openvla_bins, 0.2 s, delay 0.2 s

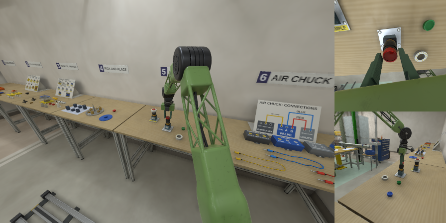R 5 59 1006, 0 88 47, 98 10 -18, 42. Base. Camera 639, 0 -89 -46

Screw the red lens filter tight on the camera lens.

128 128 128 128 73 100 102 128 128 128
